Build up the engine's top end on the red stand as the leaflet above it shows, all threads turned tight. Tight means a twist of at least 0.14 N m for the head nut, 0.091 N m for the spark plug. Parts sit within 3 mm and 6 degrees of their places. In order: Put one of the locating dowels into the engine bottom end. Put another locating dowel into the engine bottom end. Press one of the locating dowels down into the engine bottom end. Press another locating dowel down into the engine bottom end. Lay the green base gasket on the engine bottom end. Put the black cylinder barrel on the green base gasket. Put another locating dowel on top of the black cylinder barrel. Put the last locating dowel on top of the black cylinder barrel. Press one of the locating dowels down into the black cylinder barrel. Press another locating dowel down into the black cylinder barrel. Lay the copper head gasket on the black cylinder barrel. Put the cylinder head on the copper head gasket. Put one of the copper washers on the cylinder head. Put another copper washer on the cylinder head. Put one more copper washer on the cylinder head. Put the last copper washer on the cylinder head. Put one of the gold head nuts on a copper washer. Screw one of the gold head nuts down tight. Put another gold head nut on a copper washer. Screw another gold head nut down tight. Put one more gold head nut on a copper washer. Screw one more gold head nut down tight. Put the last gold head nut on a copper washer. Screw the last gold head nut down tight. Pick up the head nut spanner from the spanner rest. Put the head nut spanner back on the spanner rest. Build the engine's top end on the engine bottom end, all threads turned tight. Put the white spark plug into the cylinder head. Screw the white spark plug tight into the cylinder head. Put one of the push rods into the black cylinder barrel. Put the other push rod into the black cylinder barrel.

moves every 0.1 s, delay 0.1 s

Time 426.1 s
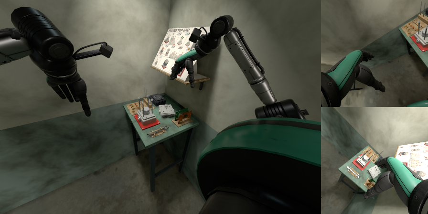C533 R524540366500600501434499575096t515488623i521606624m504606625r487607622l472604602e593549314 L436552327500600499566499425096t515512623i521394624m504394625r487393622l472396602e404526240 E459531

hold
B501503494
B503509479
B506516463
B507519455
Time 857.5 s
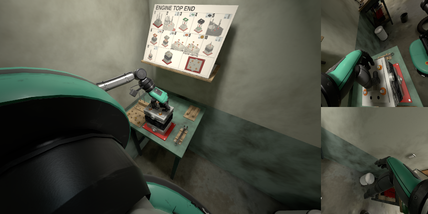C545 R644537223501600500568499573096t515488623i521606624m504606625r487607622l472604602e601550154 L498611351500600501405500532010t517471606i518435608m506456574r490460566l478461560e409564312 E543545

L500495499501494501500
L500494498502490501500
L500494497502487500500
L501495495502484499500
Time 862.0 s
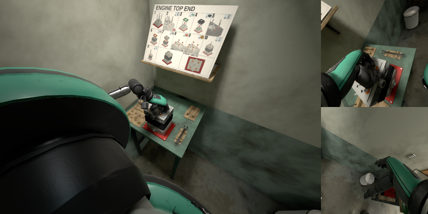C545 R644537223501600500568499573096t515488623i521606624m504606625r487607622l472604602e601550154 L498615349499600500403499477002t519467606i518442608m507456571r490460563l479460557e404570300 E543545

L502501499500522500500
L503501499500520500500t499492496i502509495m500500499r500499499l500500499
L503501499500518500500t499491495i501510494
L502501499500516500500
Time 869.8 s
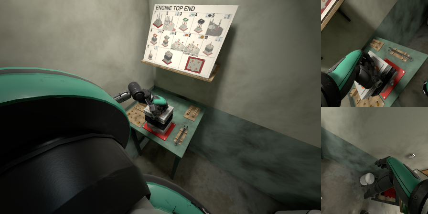C545 R644537223501600500568499573096t515488623i521606624m504606625r487607622l472604602e601550154 L497615349500600500417500444001t518465606i518442608m507457569r490460561l479460555e405575294 E543545

L502501501
Lt504475482m500500497r500499498l500499498
L503501502
L503501502500502500500
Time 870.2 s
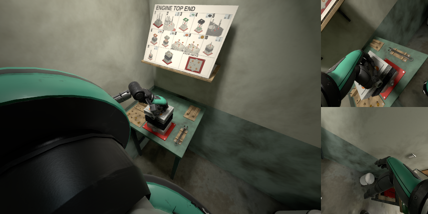C545 R644537223501600500568499573096t515488623i521606624m504606625r487607622l472604602e601550154 L498615349499600500417500444001t518466606i518443608m507457566r491460558l479460553e405575295 E543545

L503501502500505500500m500499498r499499499l500499499
L503501501500507500500
L503501501500507500500
L503501501500506500500t503474481m500499500r500499499
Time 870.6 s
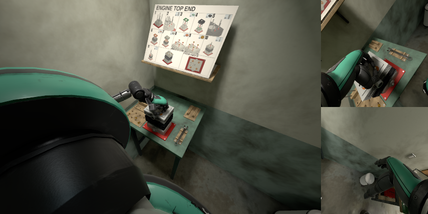C545 R644536223501600500568499573096t515488623i521606624m504606625r487607622l472604602e601550154 L498615349499600500414499449001t518466606i518443608m507456563r490459557l478459551e405574296 E543545

L503501501500506500500
L503501501500506500500
L504501501500506500500
L504501500500506500500
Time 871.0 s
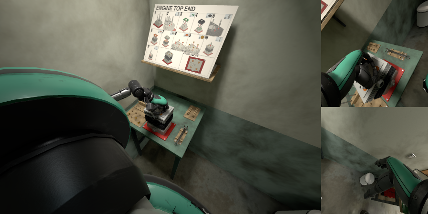C545 R644536223501600500568499573096t515488623i521606624m504606625r487607622l472604602e601550154 L498615349499600499410499457002t519466607i518443608m507455563r490458556l478458551e405572298 E543545

L504501500500506500500
L504502500500506500500
L504502500500506500500
L504501500500507500500
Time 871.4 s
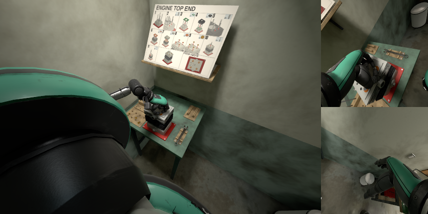C545 R644536223501600500568499573096t515488623i521606624m504606625r487607622l472604602e601550154 L498615349499600499407499464002t519466607i518443608m507455563r490458556l478458551e405571299 E543545

L504501500500507500500
L504502500500506500500
L504502500500506500500
L504502499500506500500
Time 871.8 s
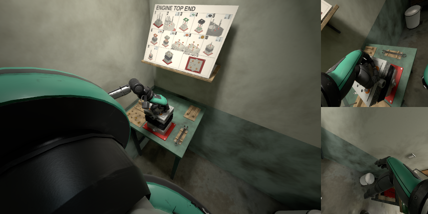C545 R644536223501600500568499573096t515488623i521606624m504606625r487607622l472604602e601550154 L498615349499600499404499471002t519466607i518443608m507455563r490458556l478458551e405570300 E543545

L504502499500506500500
L504502499500507500500
L504502499500507500500
hold
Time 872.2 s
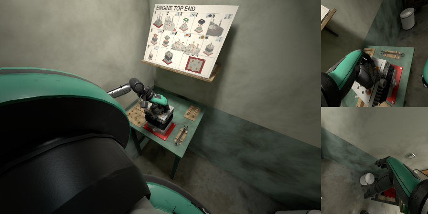C545 R644536223501600500568499573096t515488623i521606624m504606625r487607622l472604602e601550154 L499615349499600500402499479002t519466607i518443608m507455563r490458556l478458551e405569302 E543545

hold
hold
hold
hold
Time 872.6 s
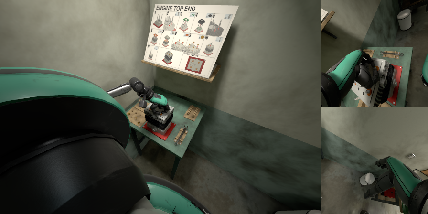C545 R644536223501600500568499573096t515488623i521606624m504606625r487607622l472604602e601550154 L499615349499600500402499482002t519466607i518443608m507455563r490458556l478458551e405569302 E543545

L504501499500503500500
L504501499500505500500
L504501499500506499500
L504501499500506499500
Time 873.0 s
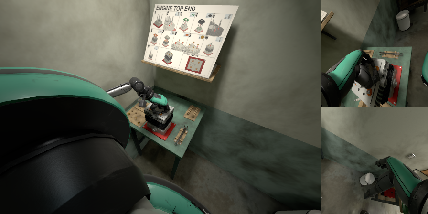C545 R644536223501600500568499573096t515488623i521606624m504606625r487607622l472604602e601550154 L499615349499600500401499485002t519466607i518443608m507455563r490458556l478458551e405569303 E543545

L504501499500506500500
L504501499500507500500t501474480r500499499
L504501499500507500500
L504501499500506500500
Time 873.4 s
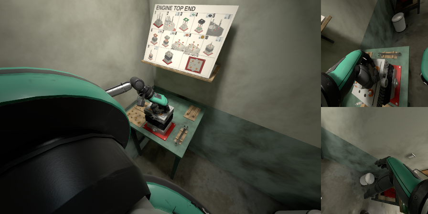C545 R644536223501600500568499573096t515488623i521606624m504606625r487607622l472604602e601550154 L499615349499600500400499493002t519466607i518443609m507455563r490458556l478458551e406568304 E543545

L504501499500506500500
L504501499500506500500
L504502499500507500500
L503501498500506500500
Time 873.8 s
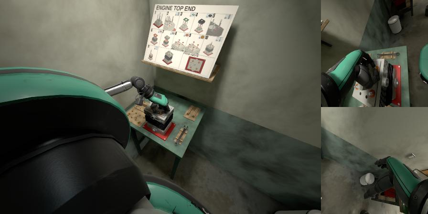C545 R644536223501600500568499573096t515488623i521606624m504606625r487607622l472604602e602550154 L499615349499600500400499501002t520466607i518443609m507455563r490457556l478458551e406567306 E543545

L503501498500504500500
hold
hold
hold
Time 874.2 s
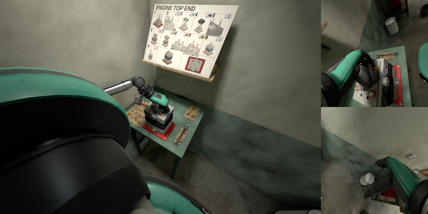C545 R644536223501600500568499573096t515488623i521606624m504606625r487607622l472604602e601550154 L499615349499600500400499506002t520466607i518443609m507455563r490457556l478458551e407567306 E543545

hold
L504502498500504500500
L504502498500506500500
L503502498500506500500
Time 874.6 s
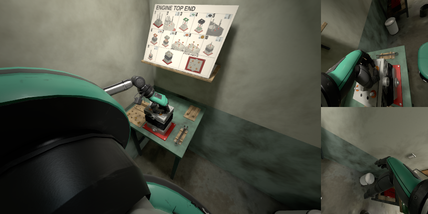C545 R644536223501600500568499573096t515488623i521606624m504606625r487607622l472604602e601550154 L499615349499600500400499507002t520466607i518443609m507455563r490457556l478458551e407567307 E543545

L503502498500506500500
L503502498500507500500
L503502498500507500500
L503502497499506500500t499474480i506525478
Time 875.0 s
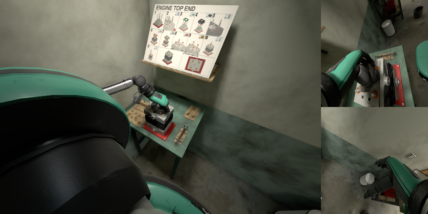C545 R644536223501600500568499573096t515488623i521606624m504606625r487607622l472604602e601550154 L499615349500600500401499515002t520466607i518443609m507455563r490457556l478458551e408566308 E543545

L503502497499506500500
L503502497500507500500
L503502497500507500500
hold
